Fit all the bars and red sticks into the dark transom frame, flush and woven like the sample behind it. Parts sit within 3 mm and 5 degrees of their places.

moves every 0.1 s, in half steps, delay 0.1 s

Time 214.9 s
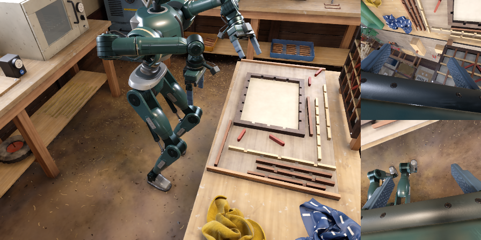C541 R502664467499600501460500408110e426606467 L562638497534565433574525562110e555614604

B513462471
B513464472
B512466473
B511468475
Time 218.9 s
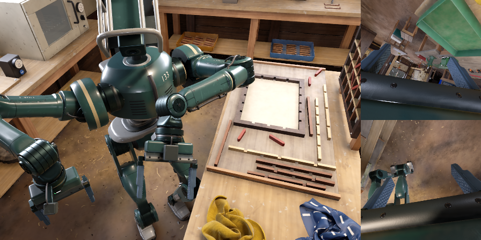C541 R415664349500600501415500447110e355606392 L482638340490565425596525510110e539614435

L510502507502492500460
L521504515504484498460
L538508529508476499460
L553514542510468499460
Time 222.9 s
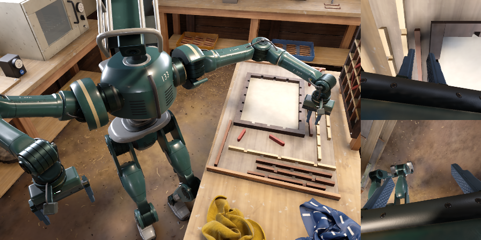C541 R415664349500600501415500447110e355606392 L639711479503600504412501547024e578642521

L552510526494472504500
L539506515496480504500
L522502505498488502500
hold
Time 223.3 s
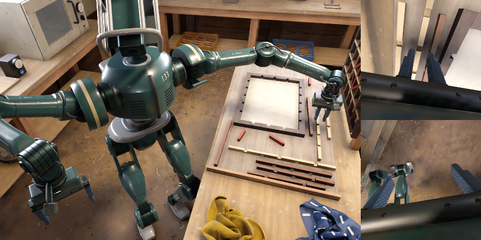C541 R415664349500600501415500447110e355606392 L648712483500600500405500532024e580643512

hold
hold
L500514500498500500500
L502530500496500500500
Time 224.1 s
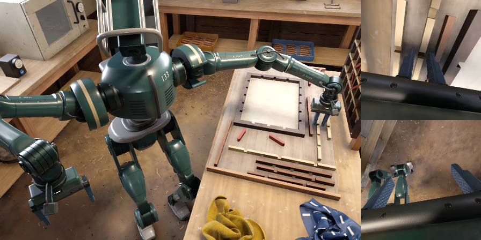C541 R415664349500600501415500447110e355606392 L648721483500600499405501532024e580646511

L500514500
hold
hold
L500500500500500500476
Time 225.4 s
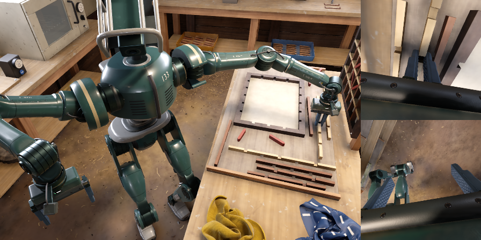C541 R415664349500600501415500447110e355606392 L647718483500600499405501532011e580645513

L474460532
L463470548
L449478565
L439482578
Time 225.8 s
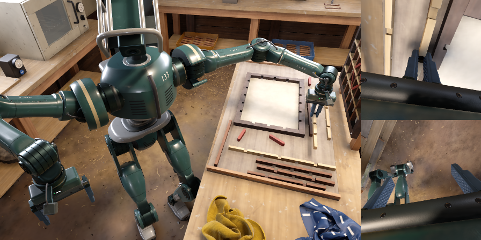C541 R415664349500600501415500447110e355606392 L640711493501600499405501532011e575644530

L432486584e439522600
L430490583
L430494581498494502500
L432498584498488504500e429524573
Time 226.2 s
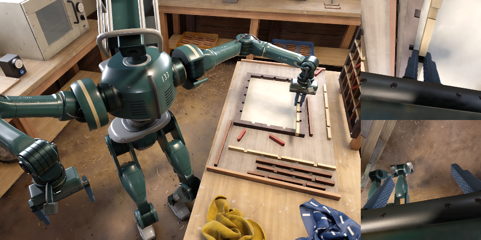C541 R415664349500600501415500447110e355606392 L625708511501600498405501530011e560648550

L432504584e425524565
L434510580498496502500e422522559
L443514570
L454518555
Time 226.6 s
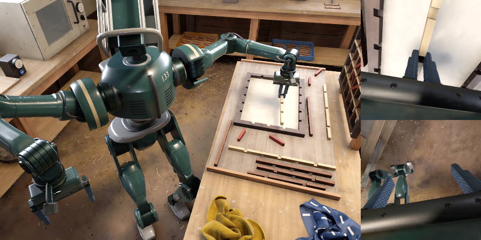C541 R415664349500600501415500447110e355606392 L613710526500600497403501526011e548652561

L469520538
L480522525
L491518511
L498514504
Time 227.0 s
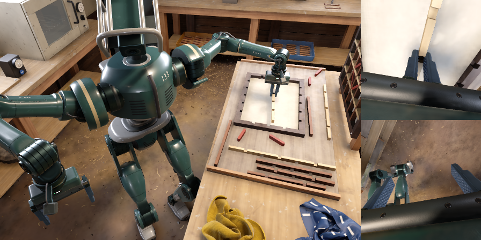C541 R415664349500600501415500447110e355606392 L607714533499600497403500526011e539653566

hold
L500502500
hold
hold
L500504500500506500500
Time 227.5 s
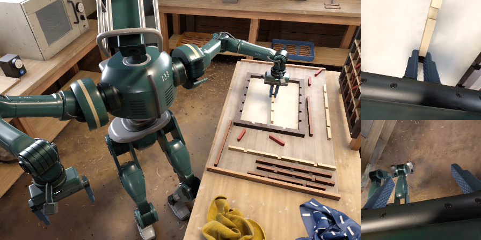C541 R415664349500600501415500447110e355606392 L607715534499600497403500526011e539653566

L500508502500512500500
L500510502e502508498
L500508500
L500508500
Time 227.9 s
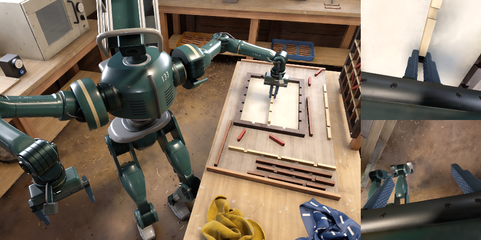C541 R415664349500600501415500447110e355606392 L607717534499600497405500531011e539654566

L500508500
L500508502
L502508504
L500510504
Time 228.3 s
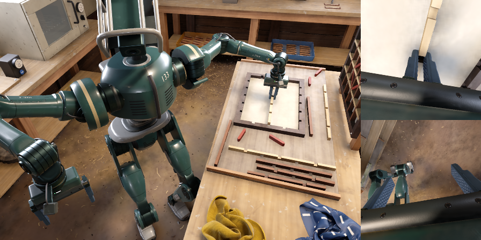C541 R415664349500600501415500447110e355606392 L607719534499600497405500531011e539654566

L500510500
L500514500
L500516498502500500500
L500514498
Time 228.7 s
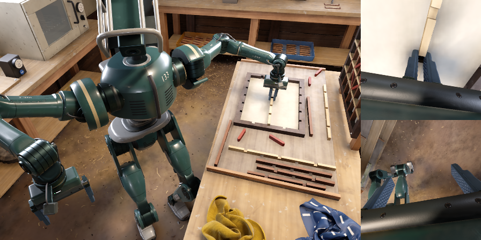C541 R415664349500600501415500447110e355606392 L607722534499600497405500531011e540654565

L500512498502500498500
L500508500502500498500
hold
hold
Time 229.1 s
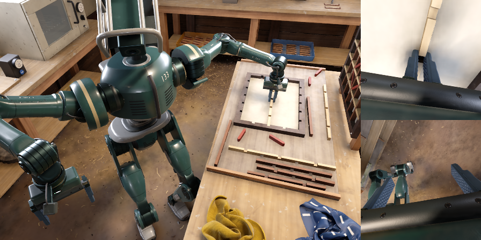C541 R415664349500600501415500447110e355606392 L607723534500600499405501531011e540654565

L498502500500500500511
hold
L500502500
hold
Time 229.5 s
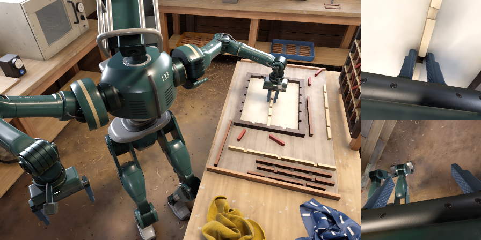C541 R415664349500600501415500447110e355606392 L607723534500600499405501531022e540654565

L500496500
L500482500
L500464498e496502502
L501454490500494500500
L501454478500486500496
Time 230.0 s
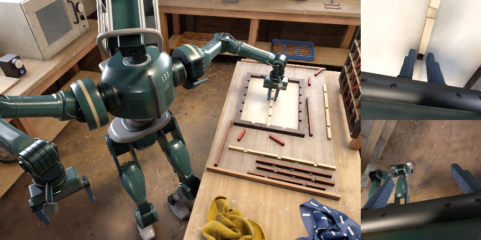C541 R415664349500600501415500447110e355606392 L607718534500600499405501531022e539654566

L501464460502476500500
L502476440500470500500
L504482418500468500500e540498477
L503484402500468502500e548500469
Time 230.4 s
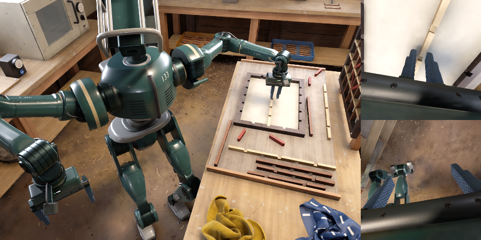C541 R415664349500600501415500447110e355606392 L607712526501600499401501516018e542652564

L503484394500466500500
L501484394500466500500
L501486394500466500500
L503488394500466500500
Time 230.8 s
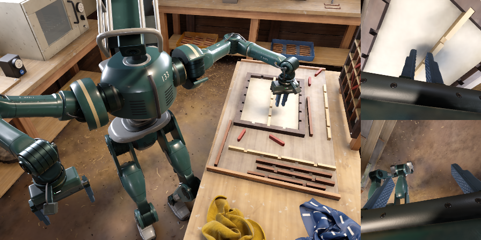C541 R415664349500600501415500447110e355606392 L608708501500600500401500489018e557650554

L503490394500466500500
L503492394498466500500
L503494394498466500500
L503494394500466500500
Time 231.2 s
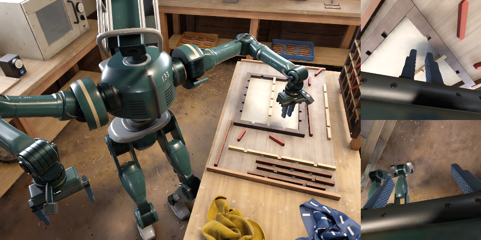C541 R415664349500600501415500447110e355606392 L609706479500600499406500465018e569645540

L503496394500468500500
L501500394498468498500
L501502396498466498500e532480410
L503504396500466500500e529478404
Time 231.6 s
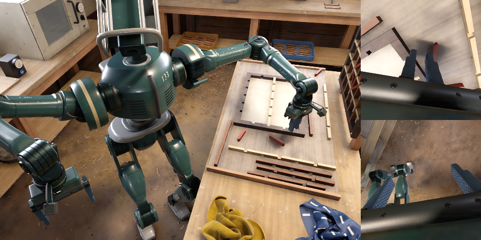C541 R415664349500600501415500447110e355606392 L609705456500600499418500443018e578641521

L505504394500468500500
L503508396500468500500
L503510394498466500500
L503514394498466498500
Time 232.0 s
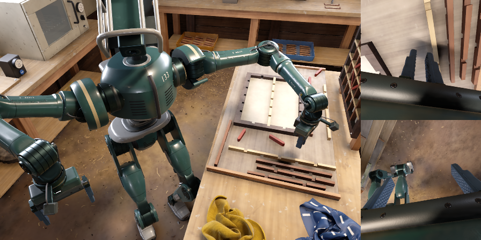C541 R415664349500600501415500447110e355606392 L610707434499600500434499425018e581639499

L503514394498468498500
L503514398500468500500
L502516412500468500500
L501518428498470498500
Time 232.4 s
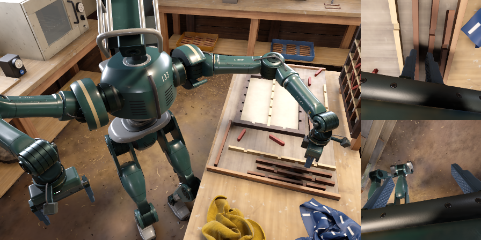C541 R415664349500600501415500447110e355606392 L610710412499600500454499411018e579641476

L501518452498474498500
L502516470500480498500
L503510486500490500500
hold
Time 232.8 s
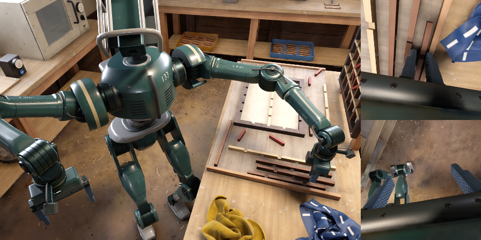C541 R415664349500600501415500447110e355606392 L610713402500600499470499405018e575644467

hold
hold
L500500500
L496500502
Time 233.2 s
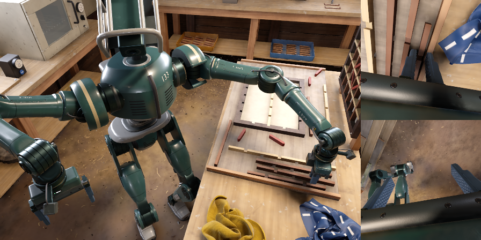C541 R415664349500600501415500447110e355606392 L610713402500600499470499404018e575644467

L473502508
L451504517
Re500500500 L430506523e517478549
L422506525
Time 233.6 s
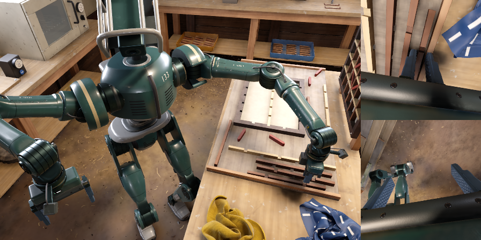C541 R415664349500600501415500447110e355606392 L603714404500600499470499404018e577643472

L426504523
L437504520
L461504511
hold
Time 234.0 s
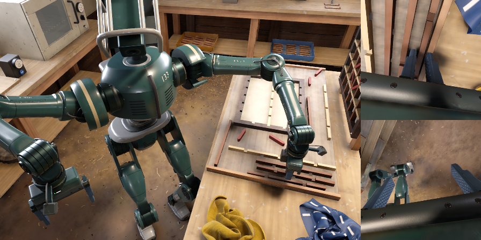C541 R415664349500600501415500447110e355606392 L588715409500600499470499405018e580639481

hold
L500500500500500502482
hold
hold
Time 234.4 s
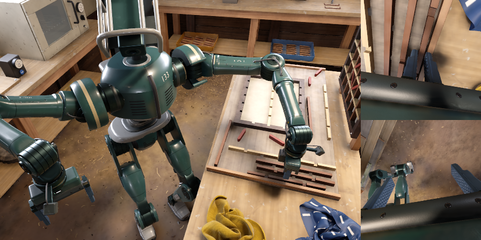C541 R415664349500600501415500447110e355606392 L588715409499600499470499404010e580639481

hold
L500502500
L500512500
L500520500
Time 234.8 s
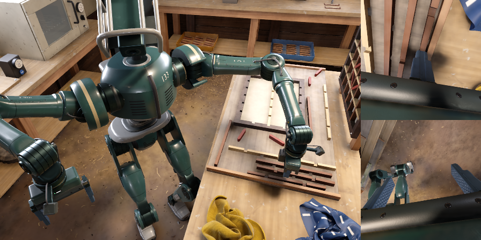C541 R415664349500600501415500447110e355606392 L588715409499600499470499404000e580640481

L500522500
L500516500
L500512500
L500510500
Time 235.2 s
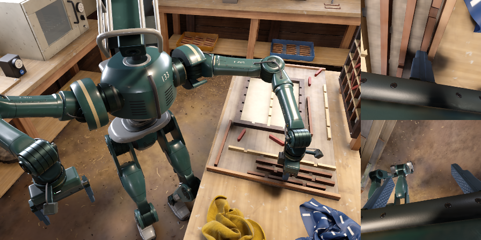C541 R415664349500600501415500447110e355606392 L588719409499600499471499404000e580641480

L502508502
L502508504
L503508508
L503508512
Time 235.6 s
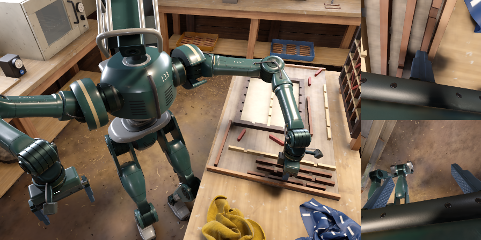C541 R415664349500600501415500447110e355606392 L588719409499600498470498405000e580641481

L505506514
L505506514
L503502512
L503496508
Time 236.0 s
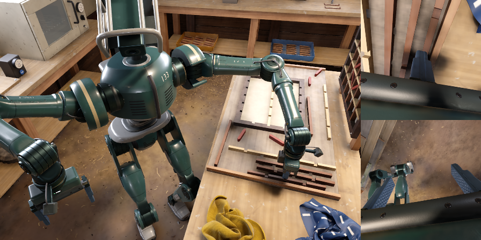C541 R415664349500600501415500447110e355606392 L589719411499600498470498405000e580641483

L502486502
L500474500500500500528
L500472500
L500478500
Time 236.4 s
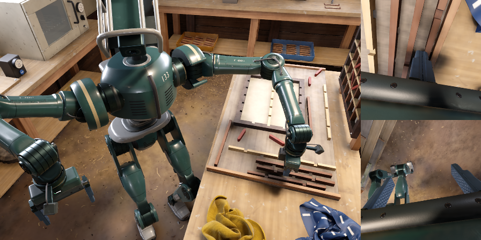C541 R415664349500600501415500447110e355606392 L589715412499600499470499405008e580640484

L500488500
hold
hold
hold
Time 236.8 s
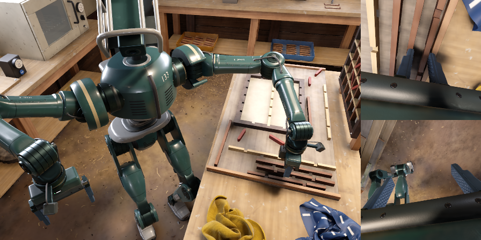C541 R415664349500600501415500447110e355606392 L589713412499600499470499405028e580639484

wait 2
L509504491500500498493
L515510481
L518516477
L517518479
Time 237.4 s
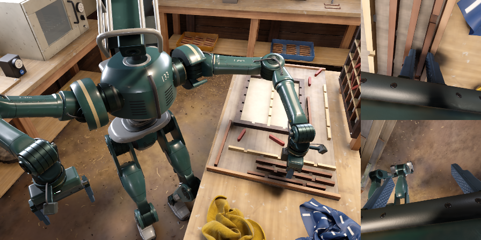C541 R415664349500600501415500447110e355606392 L592715408500600499470499404021e580640481

L513520487
L507520492
L502518496
L500514498
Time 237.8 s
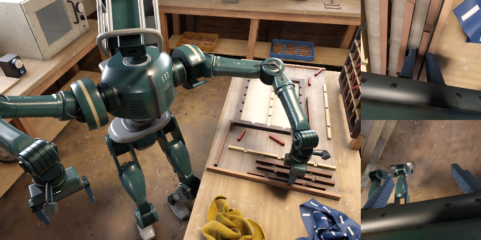C541 R415664349500600501415500447110e355606392 L594719406500600499470499404021e579643478

hold
L500506502
hold
L500502500500500500488
hold
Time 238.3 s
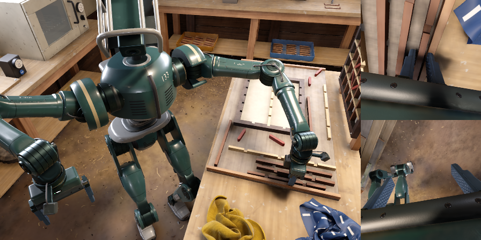C541 R415664349500600501415500447110e355606392 L594720406500600499470499404021e579643477

hold
hold
L502502504
L502502506
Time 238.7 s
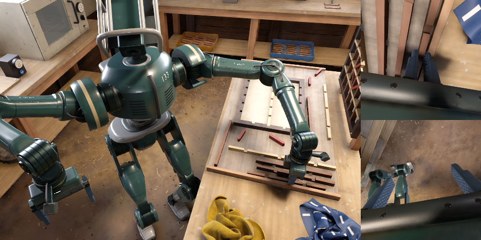C541 R415664349500600501415500447110e355606392 L594720406500600498470499404011e579643477

L503502510
L503502510
L503502510
hold
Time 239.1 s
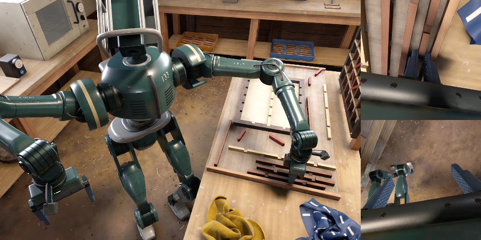C541 R415664349500600501415500447110e355606392 L594721408500600499470499404011e579643479

L502502502502500500506
hold
hold
hold
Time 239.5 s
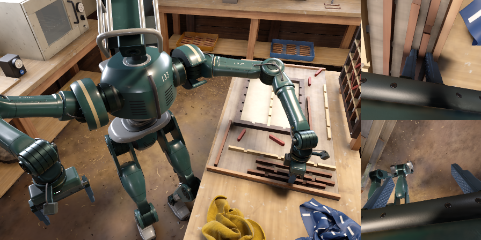C541 R415664349500600501415500447110e355606392 L594721409500600499470499404017e579643479

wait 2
L498506500
L498512500
L500514500
L502508498
L500504500
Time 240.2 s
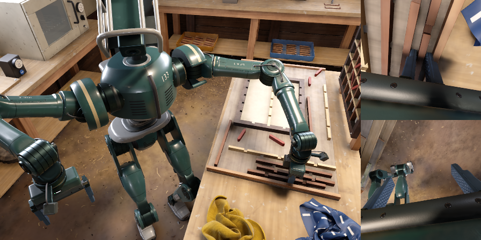C541 R415664349500600501415500447110e355606392 L594723409500600499470499404017e579644479

hold
L500500500500500500483
hold
hold
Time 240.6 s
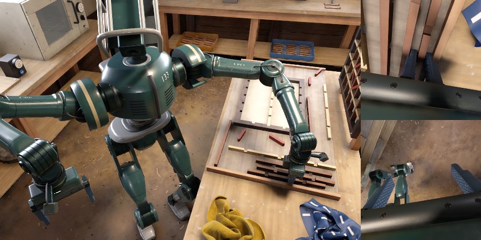C541 R415664349500600501415500447110e355606392 L594723409500600499470499404012e579644478

hold
hold
hold
L500484500
L500466502
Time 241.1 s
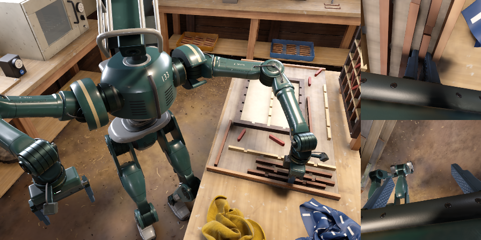C541 R415664349500600501415500447110e355606392 L594722409500600499470500405011e579644479

L501452510
L502452522e504470528
L505462538e507476543
L506474559
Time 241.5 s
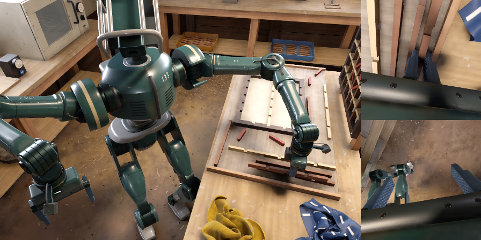C541 R415664349500600501415500447110e355607393 L595713413500600499470499405011e580639485

L509482579
L512486595
L513484603
L511486603500500502500
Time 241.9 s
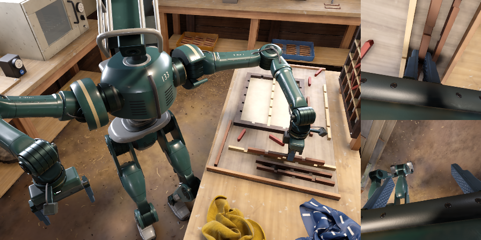C541 R415664349500600501415500447110e355606392 L597710429500600499470499404011e581638499

L511488601
L511490603
L511492603
L511494603
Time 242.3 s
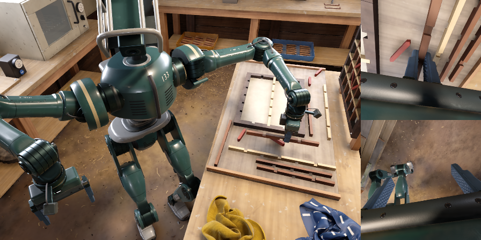C541 R415664349500600501415500447110e355606392 L599707454500600498470498405011e576642526

L511496601502508502500
L511500603504514504500
L511504603
L513506603502504502500e449530567
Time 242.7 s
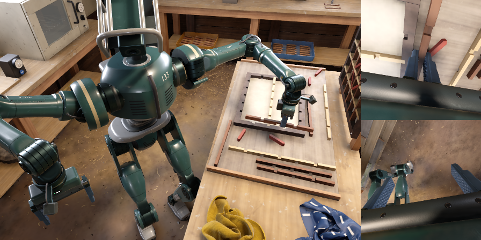C541 R415664349500600501415500447110e355606392 L602707476498600500464499407011e567646542

L513508601e448530563
L511510601
L511514603
L513514601
